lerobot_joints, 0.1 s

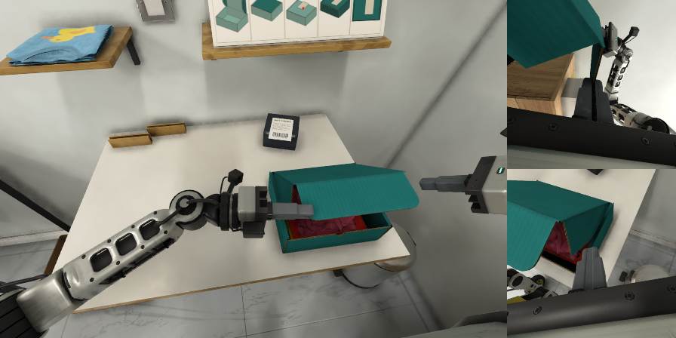R joints -51 52 50 119 -85 61 -44, 329 -409 980, 57 40 -72, 58 -81 0, 0. L joints 26 24 -61 105 -67 36 4, 295 -131 995, -14 -99 -2, -15 0 99, 2. Torso joints 479. Base. Head -8 50. Camera 116 -11 1347, 64 -9 -77, -14 -99 0
{"right_j1.pos": -50.5, "right_j2.pos": 51.7, "right_j3.pos": 49.9, "right_j4.pos": 119.1, "right_j5.pos": -84.8, "right_j6.pos": 61.0, "right_j7.pos": -43.9, "right_grip.pos": 0, "left_j1.pos": 25.8, "left_j2.pos": 23.5, "left_j3.pos": -61.4, "left_j4.pos": 105.1, "left_j5.pos": -67.2, "left_j6.pos": 36.1, "left_j7.pos": 4.2, "left_grip.pos": 2, "t1.pos": 478.5, "forward.pos": 0.0, "left.pos": 0.0, "turn_left.pos": 0.0, "pan.pos": -8.0, "tilt.pos": 50.1}

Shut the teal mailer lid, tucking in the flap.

{"right_j1.pos": -50.6, "right_j2.pos": 51.6, "right_j3.pos": 49.9, "right_j4.pos": 119.2, "right_j5.pos": -84.8, "right_j6.pos": 60.9, "right_j7.pos": -43.8, "right_grip.pos": 1, "left_j1.pos": 24.0, "left_j2.pos": 23.3, "left_j3.pos": -61.0, "left_j4.pos": 104.5, "left_j5.pos": -69.4, "left_j6.pos": 36.5, "left_j7.pos": -3.9, "left_grip.pos": 4, "t1.pos": 478.4, "forward.pos": 0.0, "left.pos": 0.0, "turn_left.pos": 0.0, "pan.pos": -7.9, "tilt.pos": 50.1}
